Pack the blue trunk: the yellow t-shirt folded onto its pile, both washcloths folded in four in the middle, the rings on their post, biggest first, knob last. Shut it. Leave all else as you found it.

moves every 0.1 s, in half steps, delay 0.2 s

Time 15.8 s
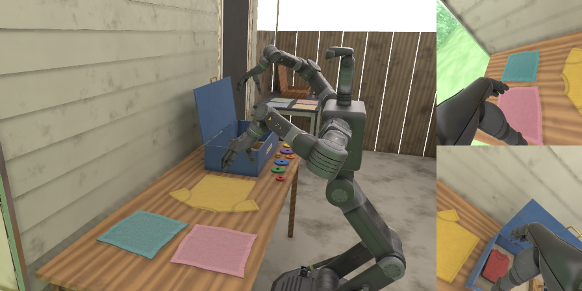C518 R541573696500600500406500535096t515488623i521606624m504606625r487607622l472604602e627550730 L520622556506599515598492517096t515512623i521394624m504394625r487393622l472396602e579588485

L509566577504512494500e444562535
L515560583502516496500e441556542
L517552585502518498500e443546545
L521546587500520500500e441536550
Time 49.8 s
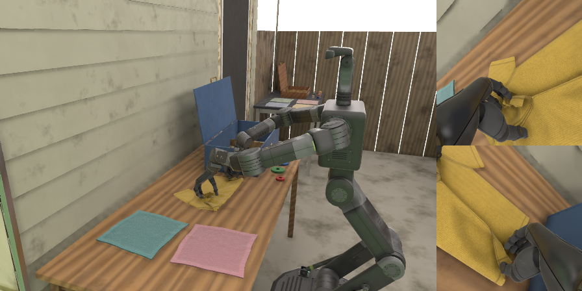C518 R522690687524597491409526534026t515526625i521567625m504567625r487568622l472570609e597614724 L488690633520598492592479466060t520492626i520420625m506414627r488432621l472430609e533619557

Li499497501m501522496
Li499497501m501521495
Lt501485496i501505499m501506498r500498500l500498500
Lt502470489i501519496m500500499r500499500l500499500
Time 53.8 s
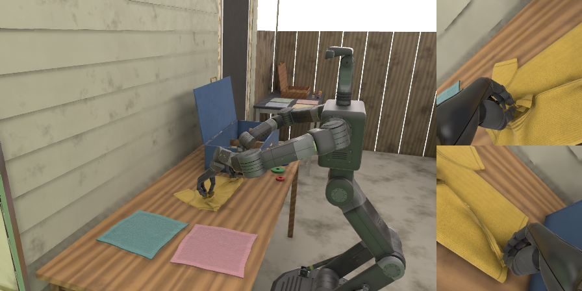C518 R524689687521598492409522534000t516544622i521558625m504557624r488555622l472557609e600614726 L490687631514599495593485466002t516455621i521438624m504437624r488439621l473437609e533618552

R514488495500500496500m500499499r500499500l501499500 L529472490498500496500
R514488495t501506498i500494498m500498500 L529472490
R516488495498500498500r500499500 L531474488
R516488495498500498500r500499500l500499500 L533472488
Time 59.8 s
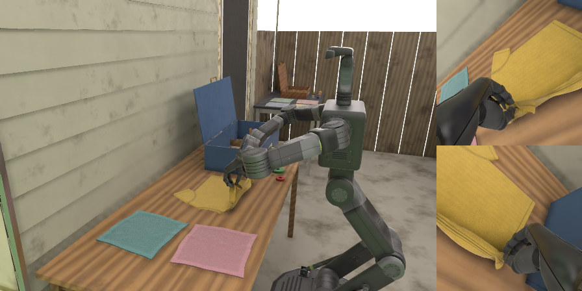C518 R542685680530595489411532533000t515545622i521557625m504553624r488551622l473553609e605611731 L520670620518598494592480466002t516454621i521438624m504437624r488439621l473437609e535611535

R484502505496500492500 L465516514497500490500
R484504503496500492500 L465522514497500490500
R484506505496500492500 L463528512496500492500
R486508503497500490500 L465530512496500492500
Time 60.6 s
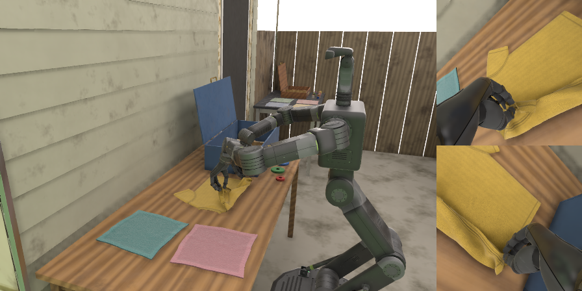C518 R535686681543589484417546531000t515545622i521557625m504553624r488551622l473553609e599612726 L506678625531594488589467467002t516454621i521438624m504437624r488439621l473437609e532612545

R488510503498500492500 L469530510497500490500
R488510503496500492500 L469530510497500490500
R488508503496500492500 L473528510497500490500
R490508501496500494500 L477524509496500492500
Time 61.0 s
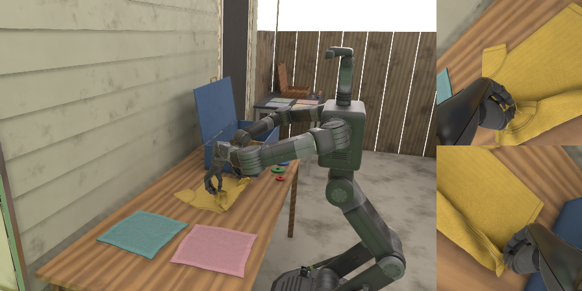C518 R533688682548586482420551530000t515545622i521557625m504553624r488551622l473553609e596612723 L500683627538591486586459468002t515454621i521438624m504437624r488439621l473437609e532615553

R494506502498500494500 L484518505496500494500
R498506502 L490514503498500496500
R500502500 L496508502
hold
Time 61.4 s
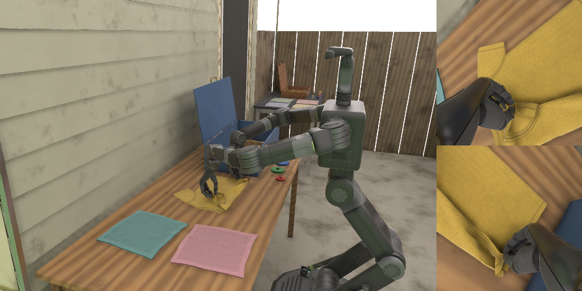C518 R531689682552583481422556529000t515545622i521557625m504553624r488551622l473553609e593613720 L496687629544588484583453469002t515454621i521438624m504437624r488439621l473437609e532617560

hold
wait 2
R498500500 L500500500
R496500502
R492500504 L500500500
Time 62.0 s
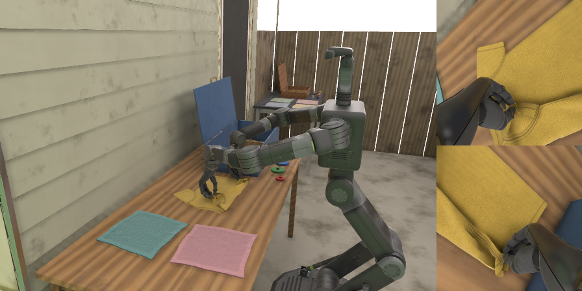C518 R531689682552583481422556529000t515545622i521557625m504553624r488551622l473553609e593613720 L496688629544588484583453469002t515454621i521438624m504437624r488439621l473437609e532617561

R490500505
R486502507
R484502507 L500502500
R484500507
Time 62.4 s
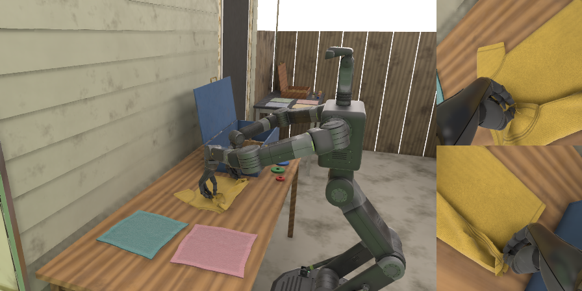C518 R529689683552583481422556529000t515545622i521557625m504553624r488551622l473553609e592613719 L495688629544588484583453469002t515454621i521438624m504437624r488439621l473437609e532617562

R488500505
R490500503
R494500504
R498500502500500502500t501504498i500494498m500501500r500501500l500501500
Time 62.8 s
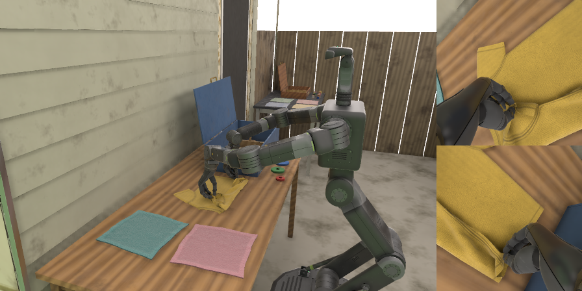C518 R526689685552583481422556529000t515545622i521557625m504553624r488551622l473553609e590614717 L495688629544588484583453469002t515454621i521438624m504437624r488439621l473437609e532618562

R502500500502500504500t500496501i500498500m500503501r500505500l500505500 L502498500500500502500
R504500498502500506500t500491502i500501500m500505501r500507500l500506500 L504498498502500504500
R504498498502500506500t500490502i500502500m500505501r500507500l500507500 L504496498502500506500
R502498498502500506500t500491501i500504500m500504501r500506500l500506500 L504498498502500504500t500501501i500502500m500501501
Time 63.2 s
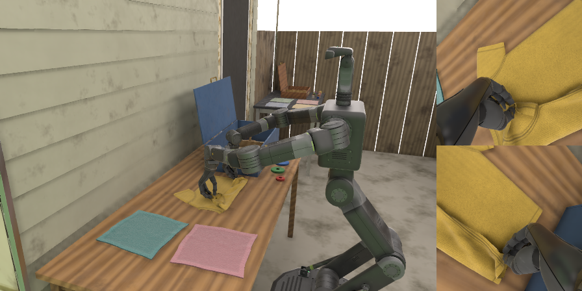C518 R525689685551584481421555529000t515543623i521556625m504555624r488553621l473555609e590614717 L495688630543589484583454469002t515454621i521438624m504437624r488439621l473437609e532618562

R502498498504500506500t500496500r500503500 L504498500502500504500t500510503i500499501m500499501r500497500l500498500
Rt500496500i500503500m500503500r500504500l500504500 L502498498502500504500t500515503i500497501m500498501r500496500l500496500
R504498500502500504500t500498500 L504498498502500504500t500515503l500497500
R504498500502500506500t500496500i500504500m500504500r500504500l500504500 L504498498502500504500t500512501i500494501m500496501r500496500l500495500
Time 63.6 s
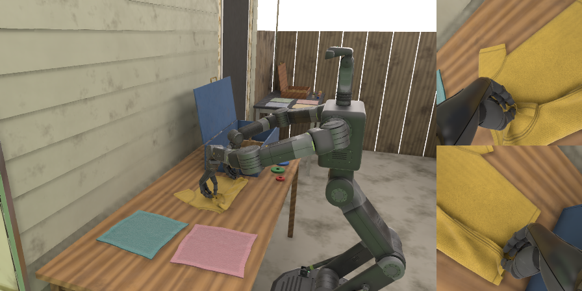C518 R525689685548586482419551530011t515534624i521560625m504559625r488560621l472562609e591613718 L496688629540590485585457469007t515459623i521438625m504437625r488438621l473436609e532617560

R504498500502500506500t500498500i500503500r500502500l500502500 L504498498502500504500t500505500i500497500m500498500r500498500l500498500
R504500498502500506500t500496500i500504500m500504500r500503500l500503500 L504496498502500504500t500506500i500493500m500494500r500495500l500495500
R502500498502500506500l500502500 L502496498502500504500t500502500i500496500m500497500r500498500l500498500
R502500498502500506500t500496500i500503500m500504500r500504500l500504500 L504498498502500504500t500506500i500492500m501492500r500494500l500494500
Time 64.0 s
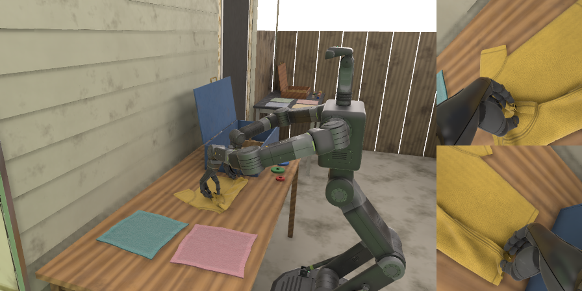C518 R525688685545588483418548530018t515531624i521563625m504563625r488564621l472566609e593613720 L496687629538591486586459468024t515472624i521433625m504433625r488433621l473431609e532617558

R504500498502500504500 L504498498502500504500i500494500m501494500
R504500498502500504500i500502500 Li500495500m501494500e498492496
hold
Lm500499500
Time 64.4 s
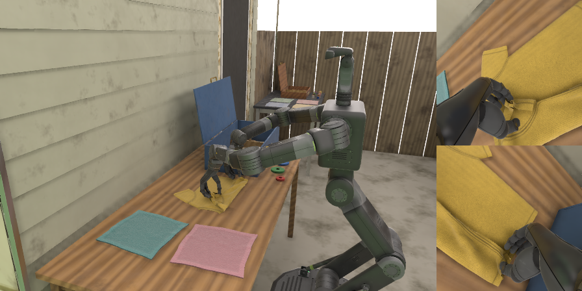C518 R526688685542590484416545531025t515527624i521567625m504567625r488568621l472570609e594613721 L496687629536593487587462468038t515478624i521425625m504425625r488428621l473426609e532617556

Li500501500m500501500
Lm500502500
Li499502500m500503500
R502498500 L502500500500500502500i499502500
R500496500502500502500t500499500 L502502500502500506500i499502500m500502500
R500494500502500504500 L502504498503500512500i500502500m500502500
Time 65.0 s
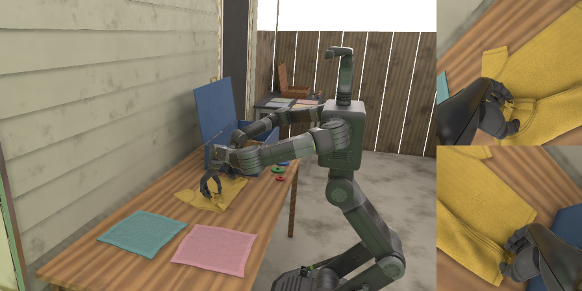C518 R526688685541590485416544531026t515527624i521567625m504568625r488568622l472570609e594613721 L496687629535593487587462468038t515479624i521425625m504426625r488427621l473425609e532616556

R500492500504500506500i500501500r500501500l500501500 L504508496505500516500i500502500
R498490500503500510500m500501500 L504508498507500520500
R496486502503500512500t500499500 L506510498509500523500
R496484502503500512500 L506510496511500525500m499500500
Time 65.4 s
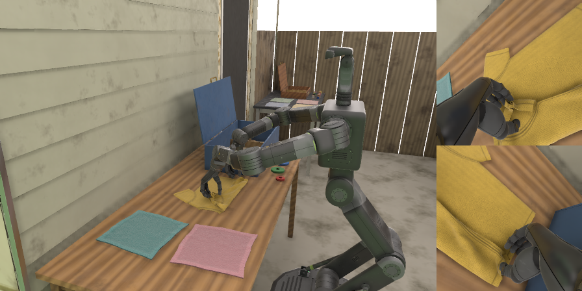C518 R525687685538591486414541532027t515526624i521568625m504568625r488568622l472570609e594612722 L496688629528596489590470467036t515479624i521428625m504428625r488427621l473425609e532616554

R494482504503500512500i500501500m500501500l500501500e502484508 L506510496511500525500
R492482504505500512500r500501500e500482506 L504508496511500525500
R490482503505500510500e504488506 L506508498511500525500
R490482503505500512500 L506510498509500525500m501500500
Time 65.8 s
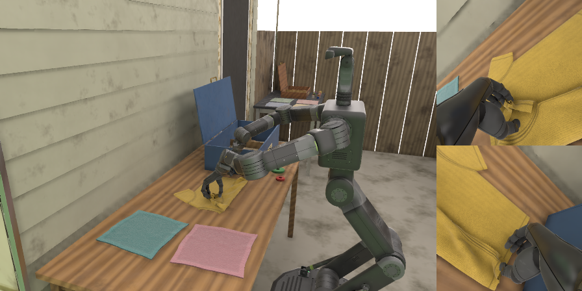C518 R523684686530595488411533533029t515525624i521569625m504569625r487569622l472571609e596610724 L496689629511599496593488465036t515479624i521428625m503428625r488427621l473425609e533619548

R490482503505500514500 L506510500509500525500
R488480505505500516500 L506510498507500522500
R484478505505500516500 L506508498507500518500i500499500
R484478505505500516500 L506508498507500516500m500499500
